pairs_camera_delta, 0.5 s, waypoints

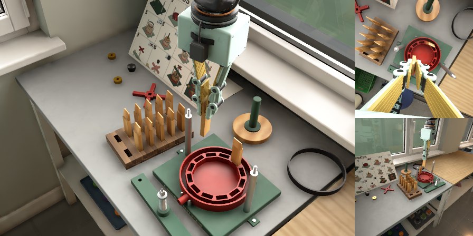R 69 -27 932, 0 71 71, 82 40 -40, 10. Base. Camera 906, -1 -71 -71

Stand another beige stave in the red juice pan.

position x=+89 y=+26 z=-1 rotation rx=-0.4 ry=-25.5 rz=-26.3 grip=-10 | base forward=+0 left=+0 turn_left=+0.0
